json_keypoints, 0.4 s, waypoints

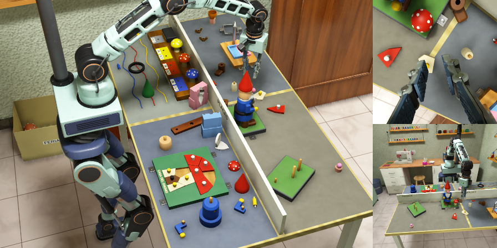R 652 17 160, 0 2 -100, -73 68 1, 28. Base. Camera -72 -1471 1441, 21 69 -69, 95 -30 -2
{"arm": {"points": [651.6, 15.4, 279.6, 669.5, 1.2, 159.4, 634.5, 33.7, 159.9]}, "base": [0.0, 0.0, 0.000]}

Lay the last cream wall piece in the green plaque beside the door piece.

{"arm": {"points": [716.4, 26.8, 230.3, 734.0, 11.0, 110.3, 699.0, 43.6, 110.4]}, "base": [-0.2, -0.2, 0.000]}
